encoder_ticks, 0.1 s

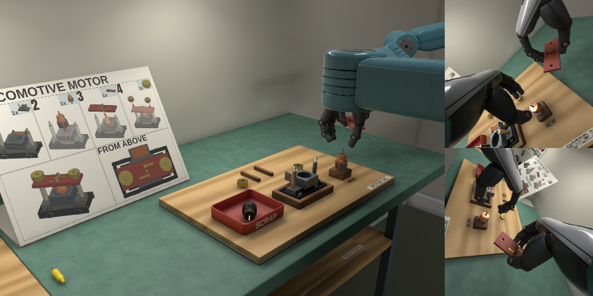R joints 114 63 -117 105 95 -39 -2, 520 -266 126, 0 0 -100, 75 66 0, 29, tips 15 25 124, 24 69 125, 7 69 125. L joints 93 -7 -93 82 49 -82 85, 494 -135 117, 0 0 -100, -99 15 0, 40, tips 16 -19 124, 24 -74 125, 7 -74 125. Torso joints 295. Base. Camera 114 822 472, 57 -74 -36, -79 -61 1
3345,2766,716,3245,3129,1604,2027,29,15,25,124,24,69,125,7,69,125,3112,1965,986,2986,2606,1114,3016,40,16,-19,124,24,-74,125,7,-74,125,295,0,0,2048

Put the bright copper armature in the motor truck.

3345,2766,716,3246,3129,1604,2027,14,16,40,120,23,62,123,6,62,123,3111,1965,985,2987,2604,1114,3017,39,15,-19,124,24,-74,125,7,-73,125,295,0,0,2048
